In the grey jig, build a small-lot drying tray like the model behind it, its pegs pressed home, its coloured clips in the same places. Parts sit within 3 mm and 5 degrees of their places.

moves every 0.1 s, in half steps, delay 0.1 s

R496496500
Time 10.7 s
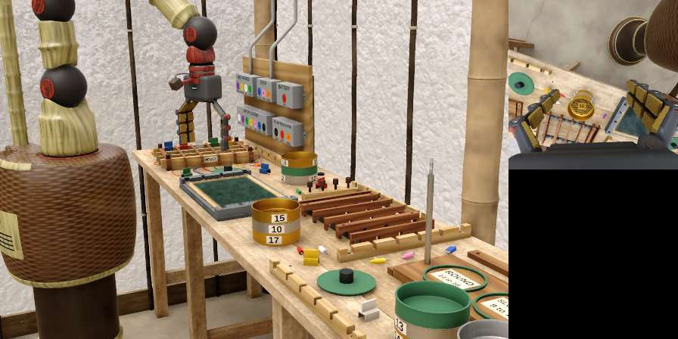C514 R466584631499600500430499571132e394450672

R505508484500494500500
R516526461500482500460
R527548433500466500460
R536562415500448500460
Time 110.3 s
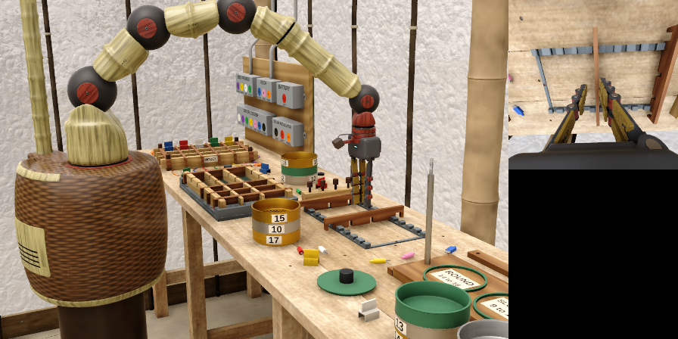C514 R572632669500600500463500593026e486501664

R494494504
hold
hold
R496496500
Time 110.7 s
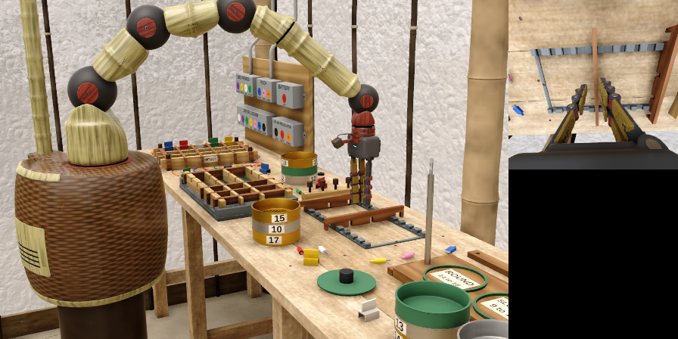C514 R572632669500600500462500593026e486501664

hold
R496498500
R494510504
R492526508
R492538510
R496540506500500498474
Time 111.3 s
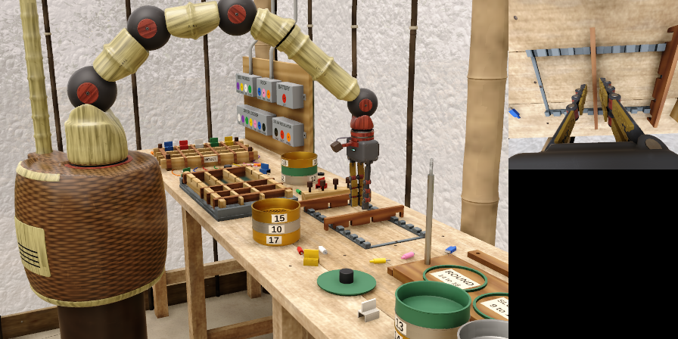C514 R571635670500600500462500593026e486502664

R496534502
R496524500
R498512500500500500500
hold
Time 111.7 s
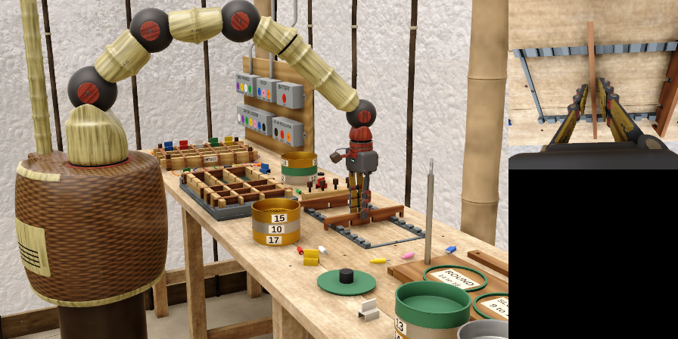C514 R571642670500600500462500593019e488506665

R498496500
hold
hold
hold
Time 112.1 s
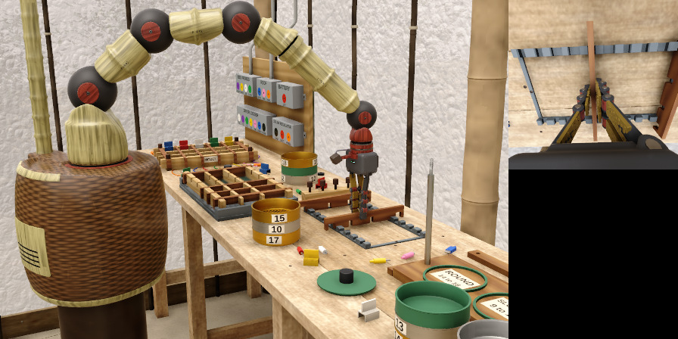C514 R571643670500600500462500593009e488507665

hold
R498494498
hold
hold
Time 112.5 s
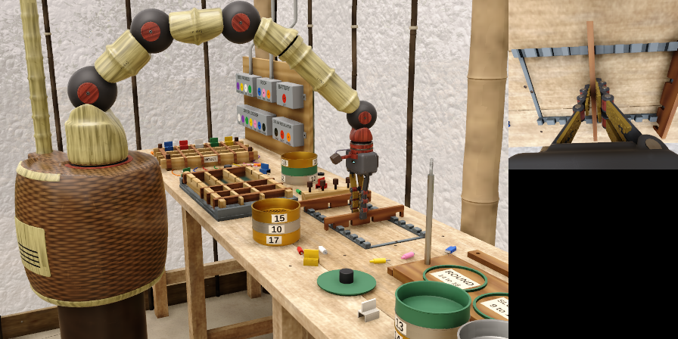C514 R571643670500600500462500593009e488507665

hold
R496458500
R494420502
R490380508
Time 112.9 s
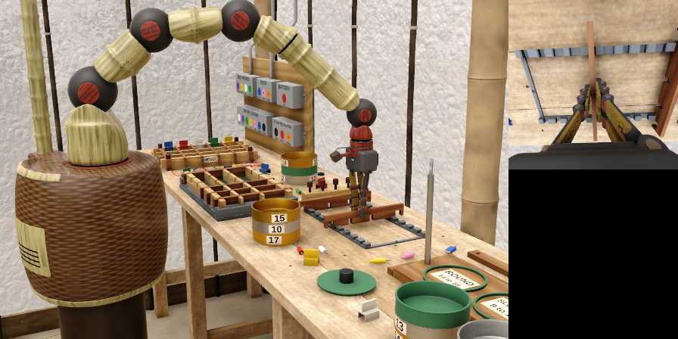C514 R571639670500600500462500593009e488506665

R471376519
R446398546
R417438573
R398474590
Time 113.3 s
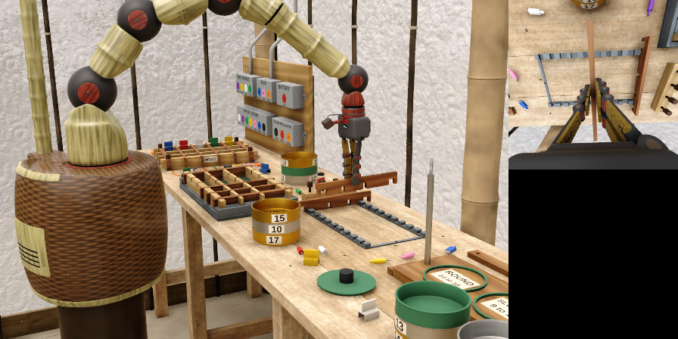C514 R564618676501600500462500593009e478489666

R392488593
R390496593
R390498591
R392498591
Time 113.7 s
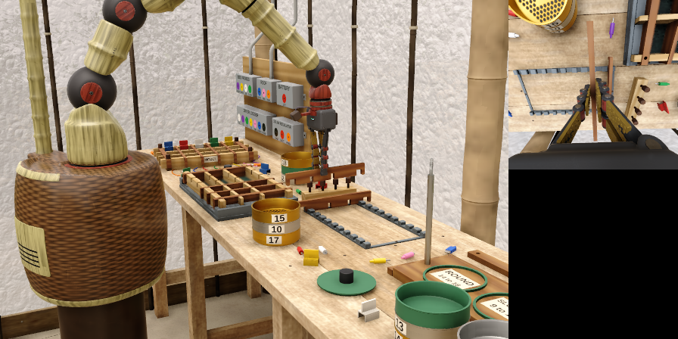C514 R543616695501600499462501593009e466478675

R392498593
R390498593
R390498593
R392496593
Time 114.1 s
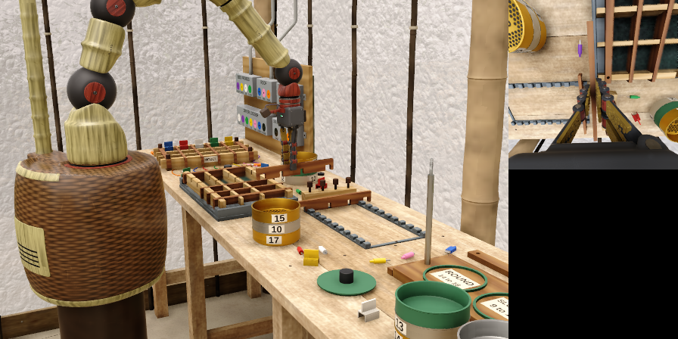C514 R521616713501600499463501593009e455471684

R392496593
R390498593
R390498593
R392498593
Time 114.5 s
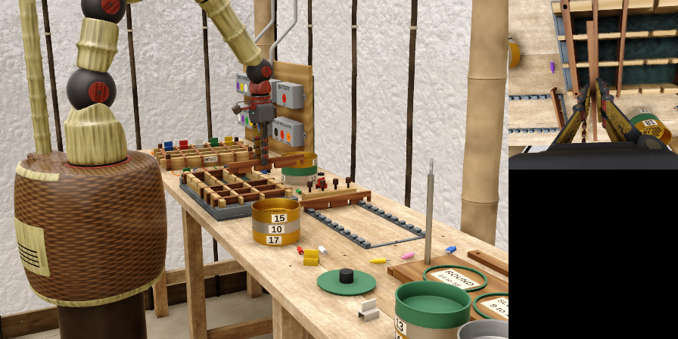C514 R500616732501600499462501593009e443467693

R392500591
R394508590
R402520582
R431540559504500502500
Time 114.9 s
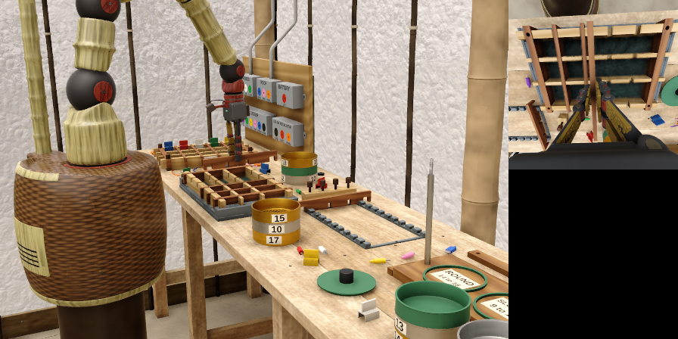C514 R477618752501600499462502593009e431466704

R463552532
R488540507
hold
hold
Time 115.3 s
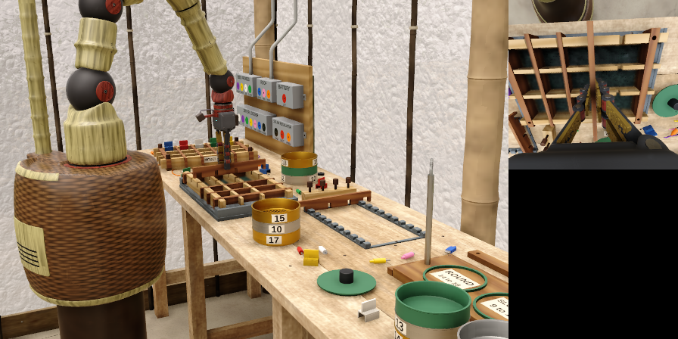C514 R472626756500600500462500593009e432470709

hold
R498498500
hold
hold
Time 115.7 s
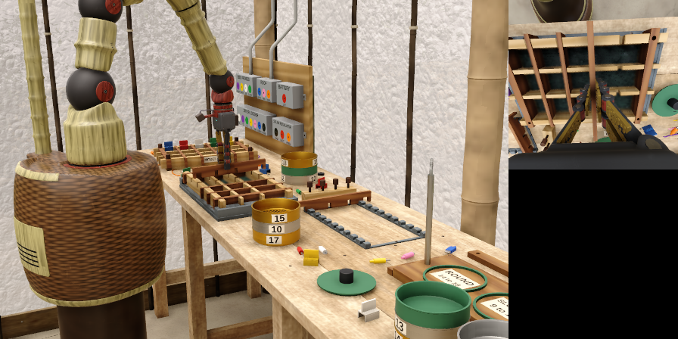C514 R472626756500600500462500593009e432471709

R504498498
R504500496
hold
hold
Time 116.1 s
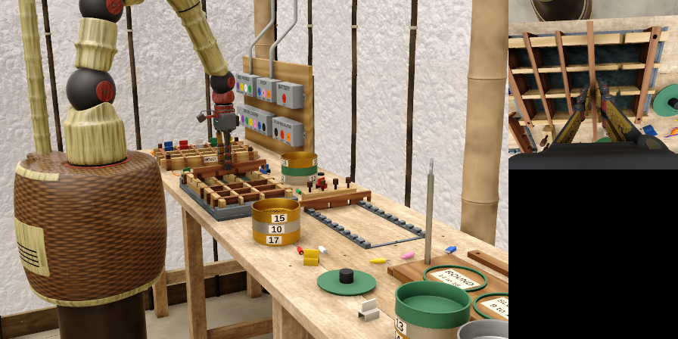C514 R472626756500600500462500593009e433471709

hold
R500502498
R500510498498500500500
R500522498
R498530498
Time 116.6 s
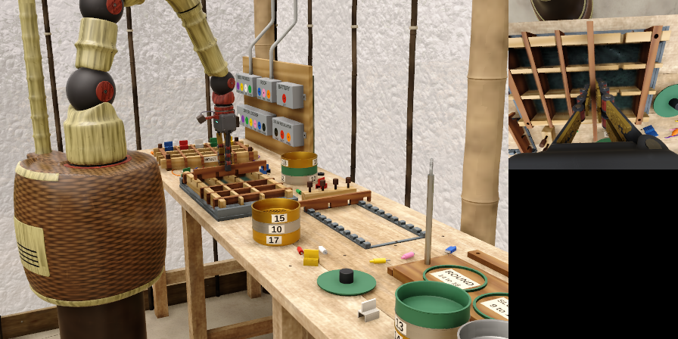C514 R472627756500600500462500593009e433472710

R498534496
R500532496502500500500
R500534496
R500532496
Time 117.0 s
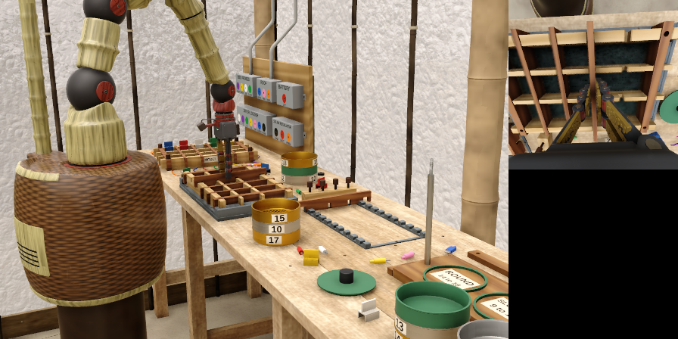C514 R472634756500600499462501593009e436476713

R500522498
R500506498
hold
hold
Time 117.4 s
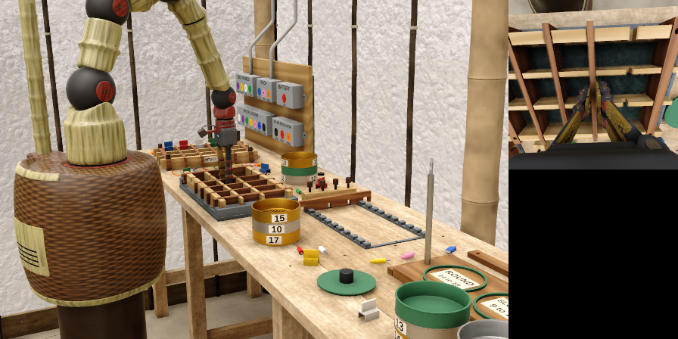C514 R472638756500600499463500593009e437479715

R498500498500500500512
hold
hold
hold
hold
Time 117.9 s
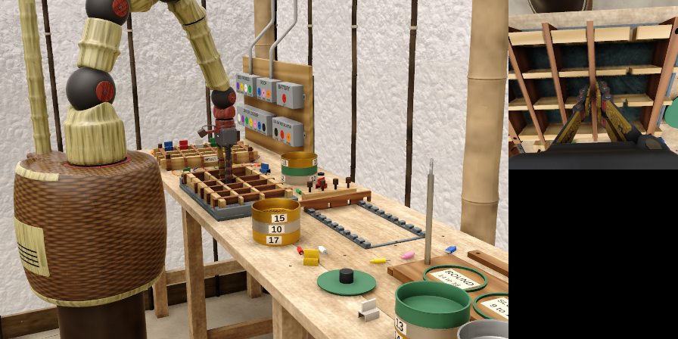C514 R472638756500600499463500593009e437479715

R500500496
hold
hold
R500478496
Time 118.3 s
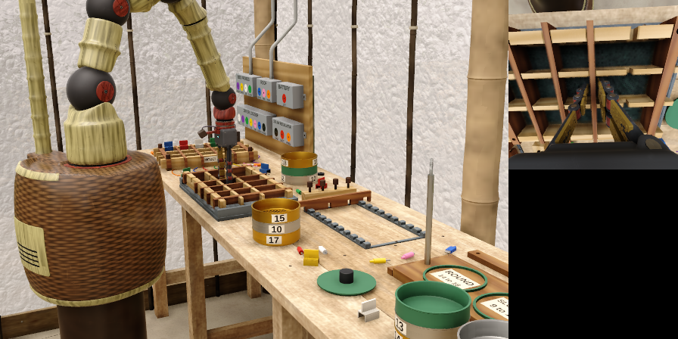C514 R472639756500600499463500593021e437479715

R500446498
R516416489500500500505
R541406468
R570424445
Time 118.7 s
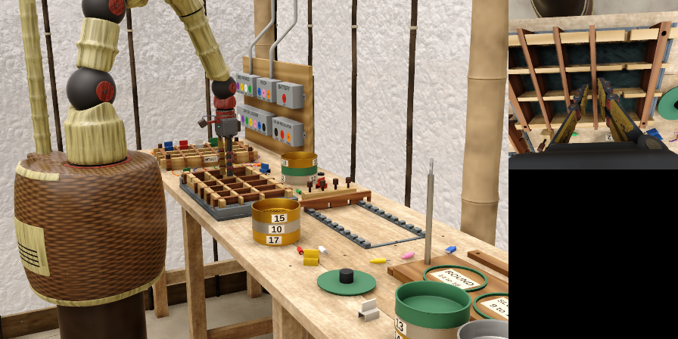C514 R474628755500600500462500593021e435474711

R595456432
R609486425
R613498421
R611498421
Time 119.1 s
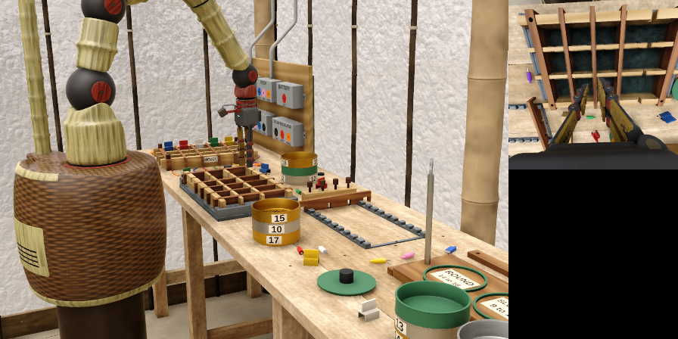C514 R493620742499600500463500593021e440469701

R610498419
R609498421500500496500
R611498421
R609498421
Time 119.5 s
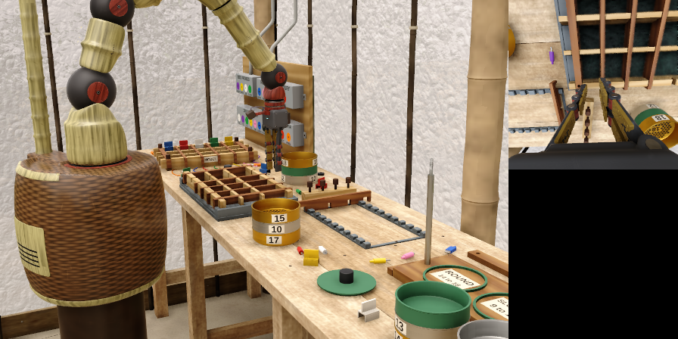C514 R518620725499600501462499593026e454474691

R611498421
R607508425
R601524428
R576542443
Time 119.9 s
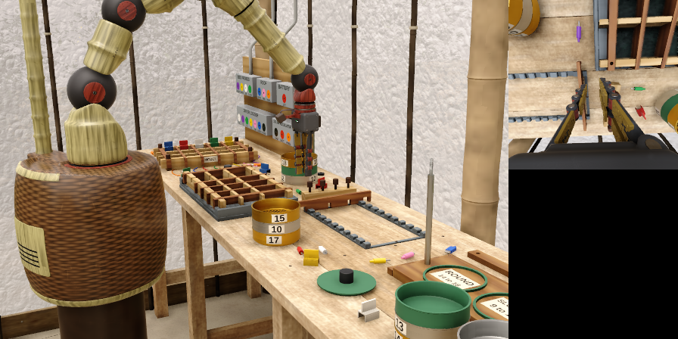C514 R537621712499600501463499593026e463479686

R543556466
R514548489
R500524498
hold
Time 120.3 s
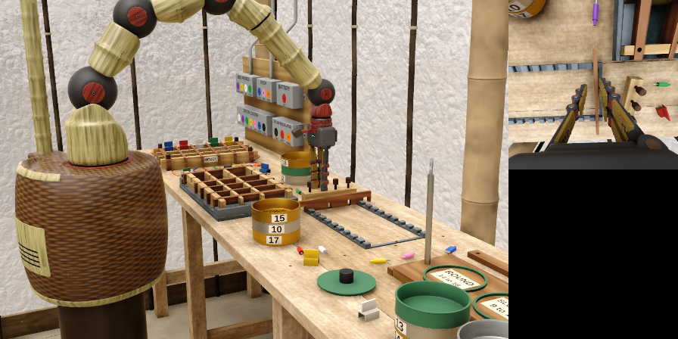C514 R546631706499600501462499593026e473489683

hold
hold
hold
hold
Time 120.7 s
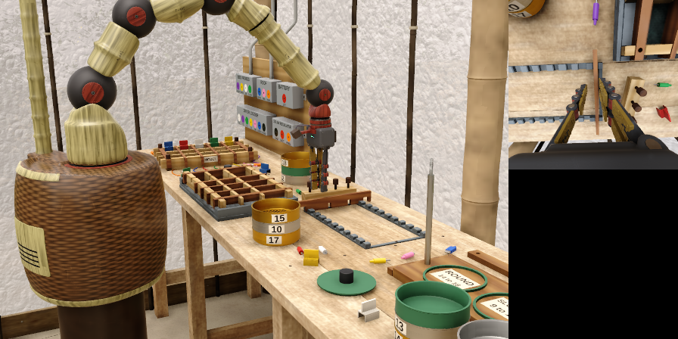C514 R546631705500600500462500593026e473489683

hold
hold
hold
R492512504
R490528508
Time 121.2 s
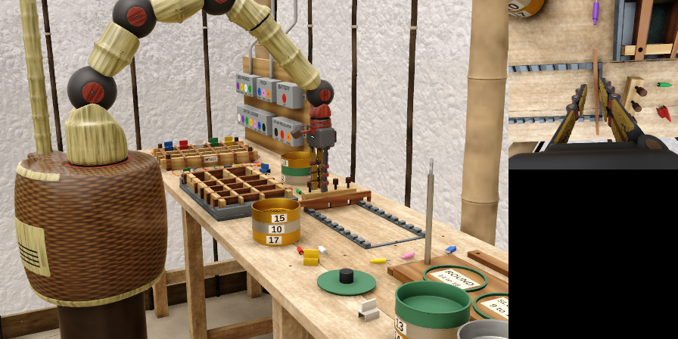C514 R546632706500600500462500593026e473489684

R490542508
R496540506500500500474
R496534502
R496524500
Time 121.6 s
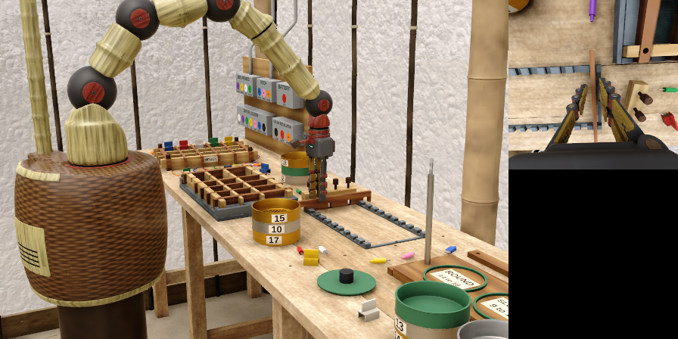C514 R545640707499600500463500593026e475493685

R496510500
hold
hold
hold
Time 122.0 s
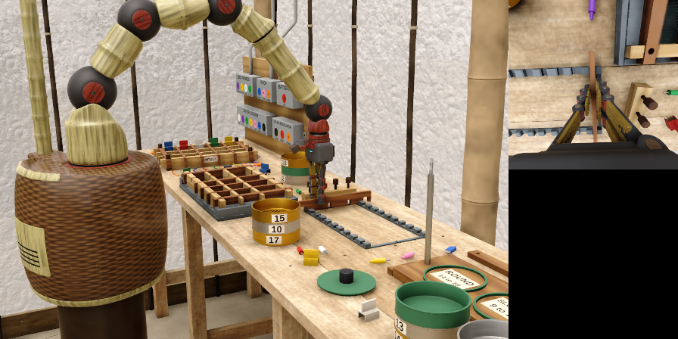C514 R545643707500600500463500593010e476496685

hold
hold
hold
R498494498
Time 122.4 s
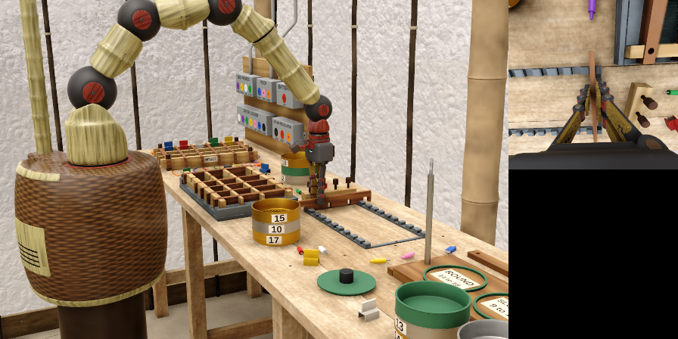C514 R545643707500600500463500593009e476496685

hold
hold
hold
R496460500
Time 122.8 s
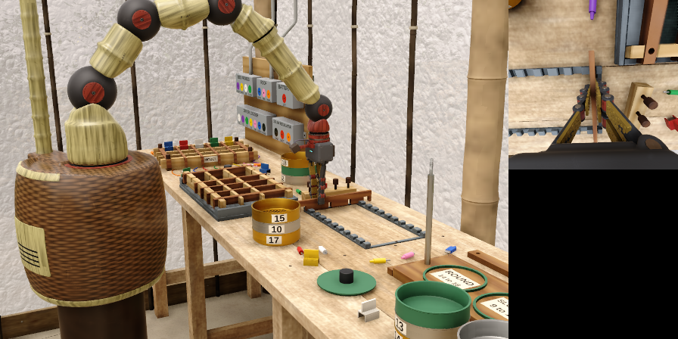C514 R545643707500600500463500593009e476496685

R496422502
R492382508500496498500
R479376517500486500500
R458394544498462500500
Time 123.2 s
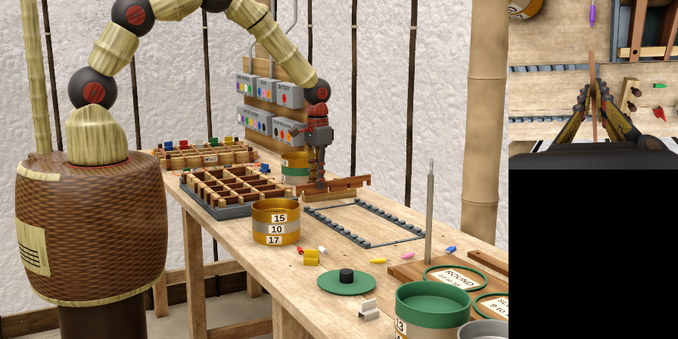C514 R544627708501600501461500592009e471487684

R437428569498438502500
R426462581498420502500
R431480579500412502500
R435490569500410502500
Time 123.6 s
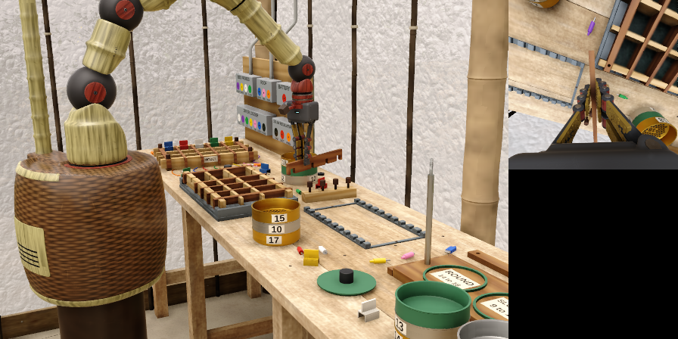C514 R533614721501600500425501567009e460476688

R437494563500410500500
R441494562500410500500
R441498560500410500500
R447498558500410500500
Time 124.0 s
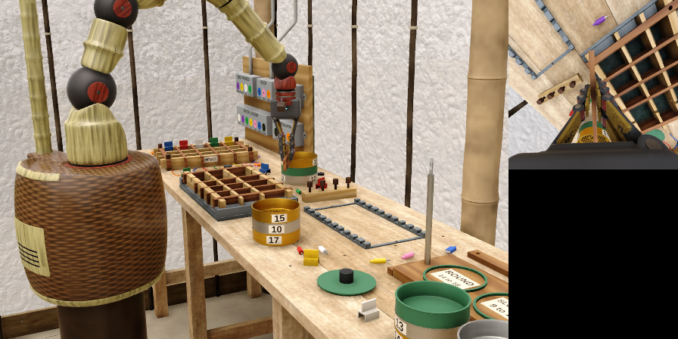C514 R521613734500600499400500510009e453473694

R448498556500410502500
R448498556500410502500
R448500556502412500500
R448500556502412500500
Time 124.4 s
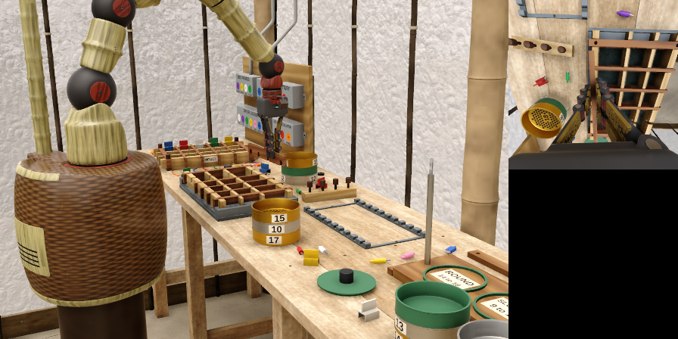C514 R511614745500600499414500449009e448472700

R446500556500412500500
R445500560500410500500
R443500562500410500500
R441500566500410502500
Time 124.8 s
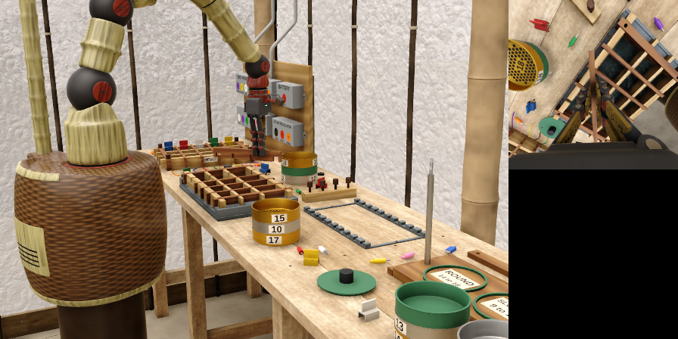C514 R500615757500600499460500409009e443472706

R435502569500412502500
R431512575502414500500
R429524575502422500500
R448540556502446500500
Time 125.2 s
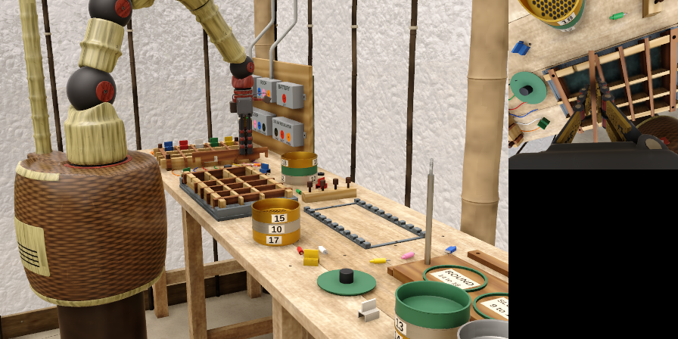C514 R487617772501600499519499402009e438473713

R471550531502472502500
R490538508
hold
hold
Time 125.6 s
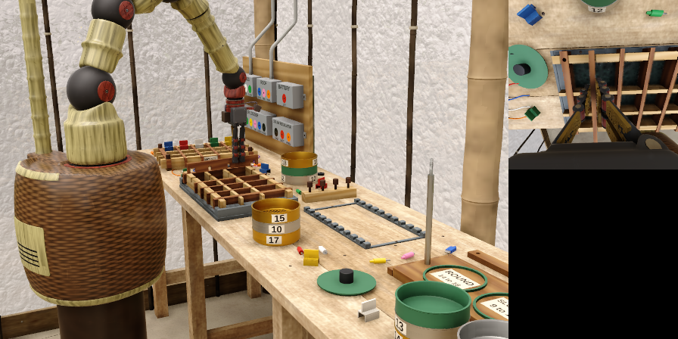C514 R481625779500600500538500407009e437479720

hold
hold
hold
R502498498
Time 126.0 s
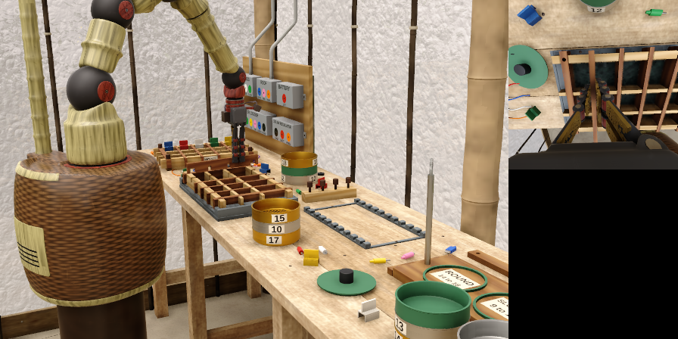C514 R481625778500600500537500407009e437479720

R504498496
hold
hold
hold
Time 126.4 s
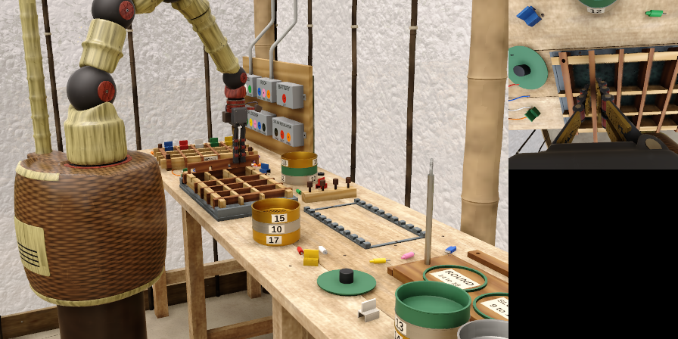C514 R482625778500600500537500407009e437479720

R500504496498500500500
R500514496
R500526496
R500532498
R500532496
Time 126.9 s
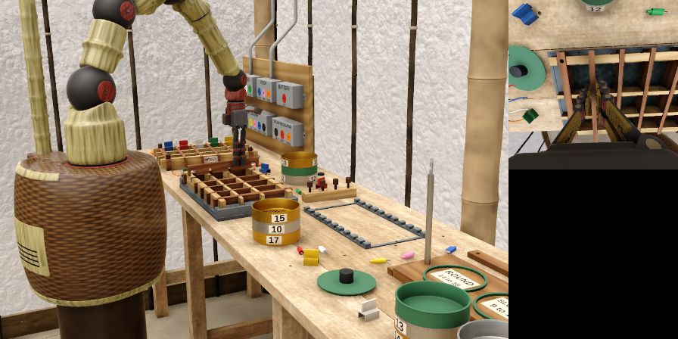C514 R482628778500600499537499407009e438481722

R500530498
R500532496
R500532496
R500520496
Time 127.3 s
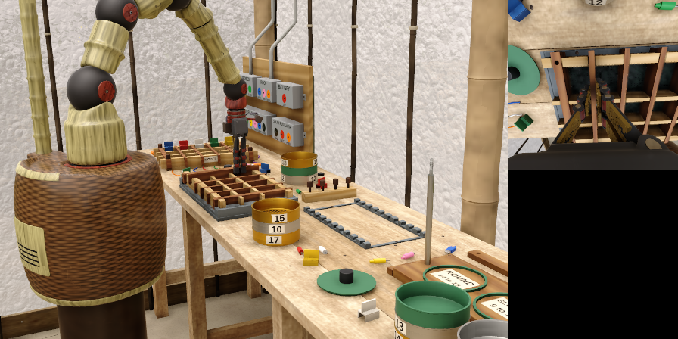C514 R482635778500600499537499407009e440486724

hold
R498498496
hold
hold
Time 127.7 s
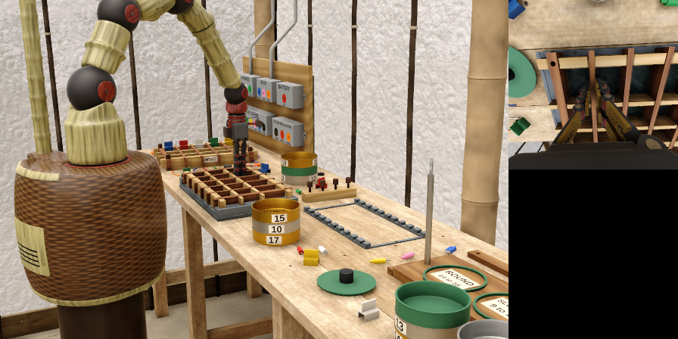C514 R482638778499600499537499407009e441487725

R500498498
R500498498500500500512
hold
hold
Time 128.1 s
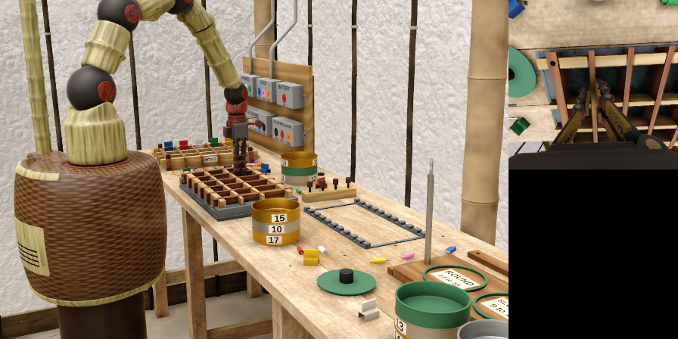C514 R482638778499600499537499407009e441488725

hold
hold
hold
R500490496
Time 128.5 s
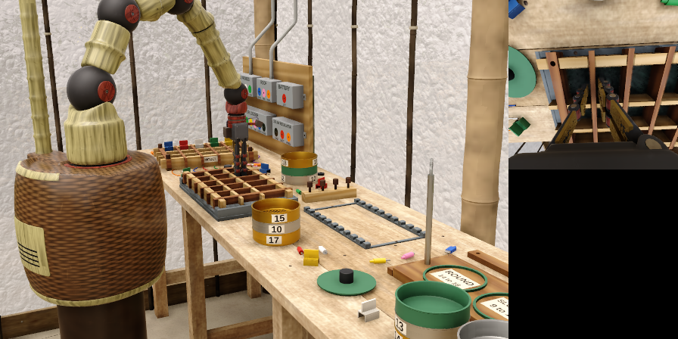C514 R482639778499600499537499407021e441488725

R500460496
R508426492500504500505
R537406476500516500500
R568414455500534500500
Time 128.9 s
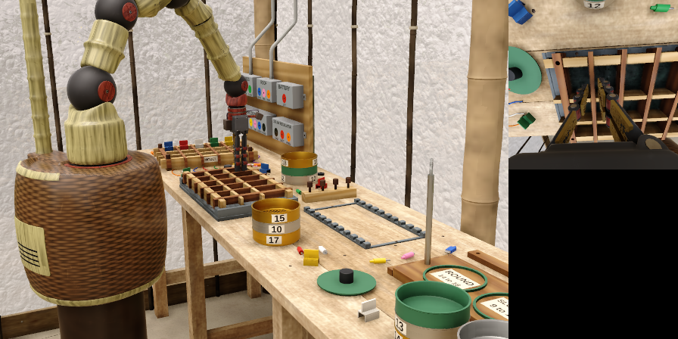C514 R484627776500600499533499406021e439481720

R599444438500556500500
R615478429500574500500
R619496429500586500500
R613498431500590500500
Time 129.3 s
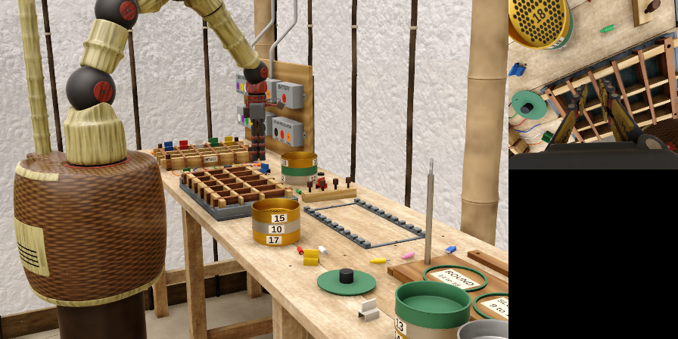C514 R506620764499600500487499401026e448479712

R607496433500592498500
R605496432500592498500
R609496431500590498500
R611498429500588498500
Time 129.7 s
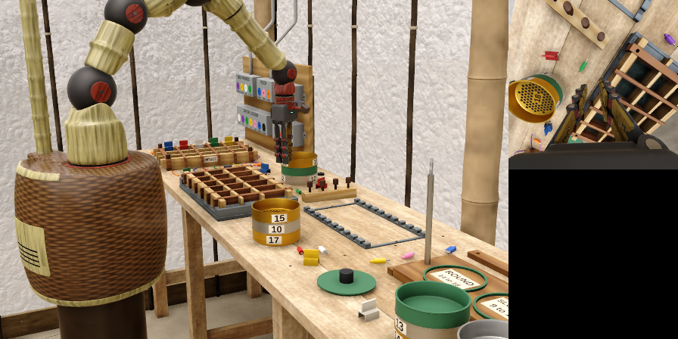C514 R524620753499600500436499423026e457482707

R615500429500582498500
R611504433500572498500
R584518448498550498500
R551528466498528498500
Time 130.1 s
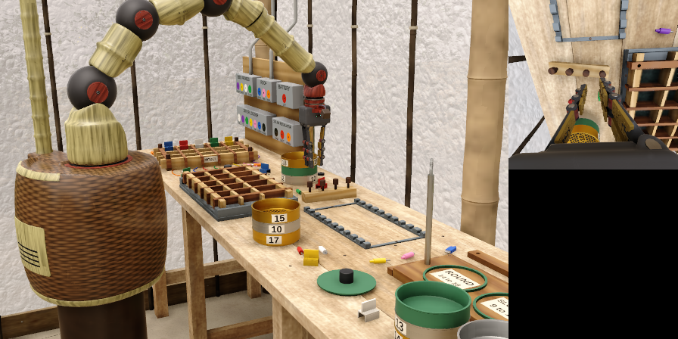C514 R547621739499600501406499467026e469490700

R521522485
hold
R496494502500500498500
hold
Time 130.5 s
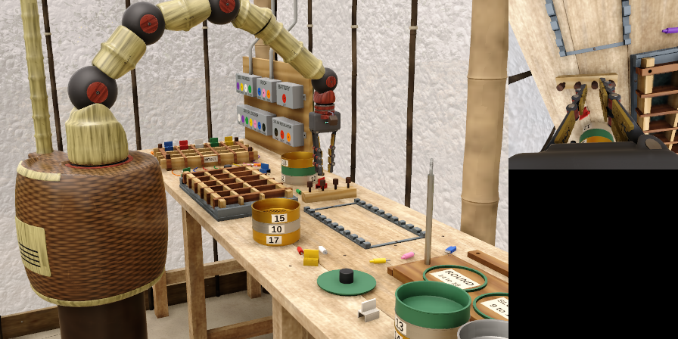C514 R552625736499600500403499475026e474495698

hold
R500498500
R498500500
R494510504
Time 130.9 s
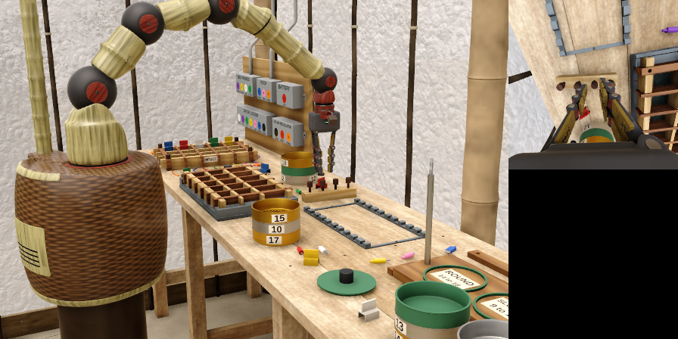C514 R552626736500600500403500475026e474495699

R490524508
R492534508
R494536506500500498484
R496530502
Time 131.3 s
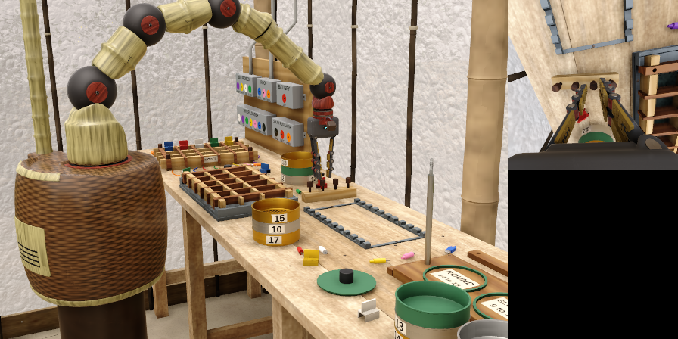C514 R551631737499600500403499475026e475498700

R496522500
R496510498
hold
hold
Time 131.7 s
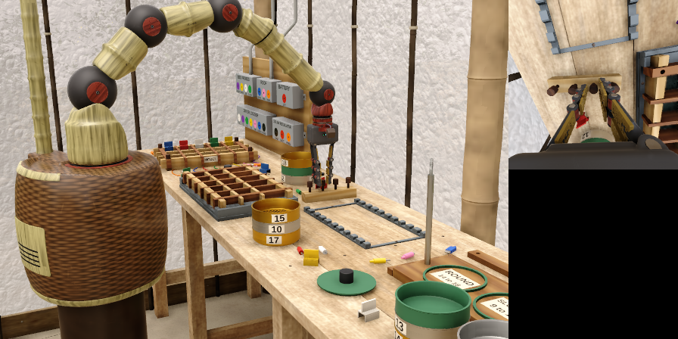C514 R551636737500600500403500475022e476501700

hold
hold
hold
R496496500500500500494
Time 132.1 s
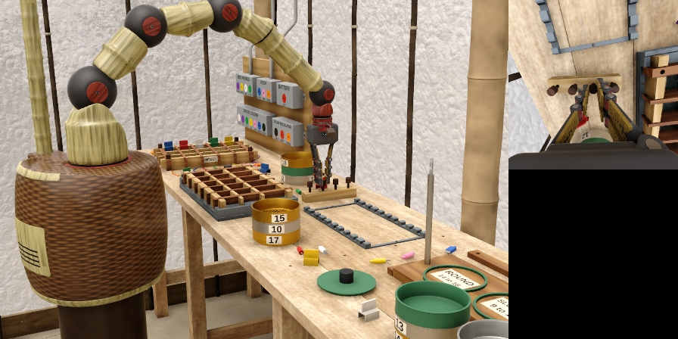C514 R551636737500600500403500475016e476501700

R494494502
hold
hold
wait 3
R496458500
